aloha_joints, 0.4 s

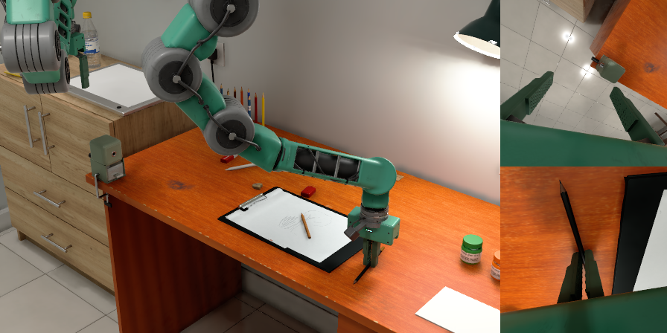R joints 47 -40 65 44 156 82 -67, 229 -485 -5, 0 0 -100, 7 100 0, 7. L joints 35 -40 80 70 126 140 91, 323 463 278, 0 0 -100, 0 -100 0, 104. Torso joints 426. Base. Camera -1172 -919 998, 79 42 -45, 47 -88 -1
[0.613, -0.706, 1.393, 1.213, 2.200, 2.442, 1.588, 1.00, 0.826, -0.697, 1.137, 0.773, 2.729, 1.436, -1.171, 0.07, 0.426, 0.000, 0.000, 0.000]

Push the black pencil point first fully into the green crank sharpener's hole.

[0.613, -0.706, 1.394, 1.213, 2.200, 2.443, 1.587, 1.00, 0.824, -0.717, 1.152, 0.789, 2.724, 1.452, -1.174, 0.00, 0.426, 0.000, 0.000, 0.000]
